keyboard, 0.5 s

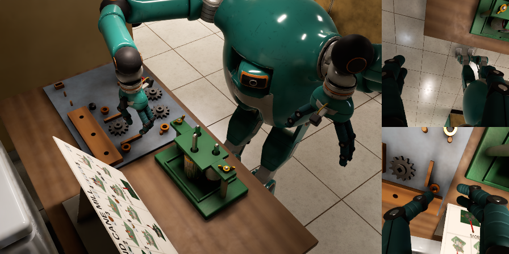R -149 797 765, 1 100 0, 84 -1 -54, 38, tips 0 -28 146, 12 27 146, -12 27 147. L 300 622 556, 0 100 0, -70 0 71, 126, tips 0 75 145, 12 -74 147, -12 -74 147. Base. Camera 928, 1 73 69, 100 -2 0

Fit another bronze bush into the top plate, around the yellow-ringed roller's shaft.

R> a39 f42 s4 q9
